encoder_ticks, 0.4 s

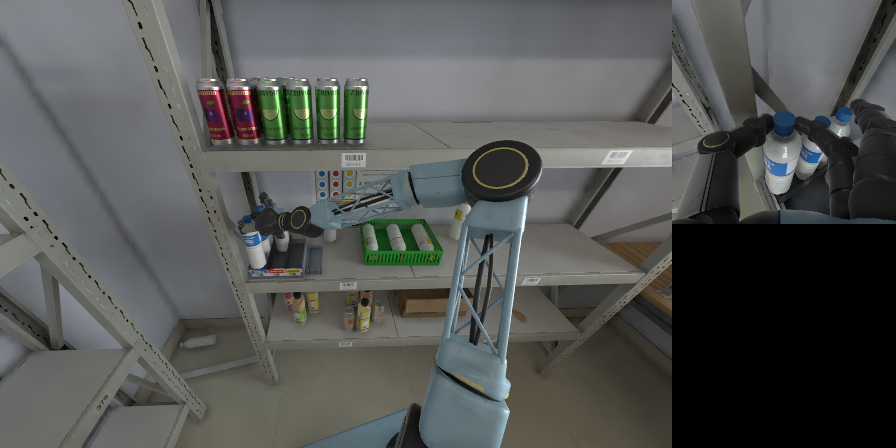R joints 46 44 78 119 -3 -17 47, 775 298 1201, 68 67 -28, 70 -71 0, 22, tips 0 -24 175, 30 94 176, 0 22 177, -30 94 176. Torso joints 481. Base. Head -15 34. Camera 26 180 1651, 80 -22 -56, -27 -96 0
2573,2549,2939,3407,2016,1850,2582,22,0,-24,175,30,94,176,0,22,177,-30,94,176,481,0,0,2048,1872,2436

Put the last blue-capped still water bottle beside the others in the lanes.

2565,2563,2929,3382,2009,1864,2575,8,0,5,162,30,94,176,0,-23,152,-30,94,177,481,0,0,2048,1872,2436
